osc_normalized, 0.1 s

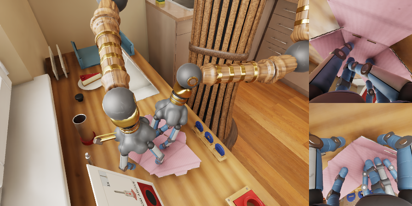R 761 -86 55, -17 3 -98, -98 13 17, 73, tips 0 -60 179, 65 0 183, -1 33 190, -65 0 182. L 658 -65 28, 31 -25 -92, -73 55 -40, 0, tips 0 -28 160, 31 -5 190, -1 -38 191, -38 -3 188. Base. Camera 1064 135 646, -64 -34 -69, -44 90 -4

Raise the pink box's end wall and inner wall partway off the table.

[0.000, 0.000, 0.000, 0.000, 0.000, 0.000, 0.26, 0.000, 0.000, 0.000, -0.029, 0.000, -0.004, 0.000, 0.000, 0.000, 0.029, 0.000, -0.004, 0.000, 0.000, 0.000, 0.000, 0.000, 0.000, 1.00, 0.000, 0.000, 0.000, 0.000, 0.000, 0.000, 0.000, 0.000, 0.000, 0.011, 0.000, 0.003, 0.000, 0.000, 0.000]
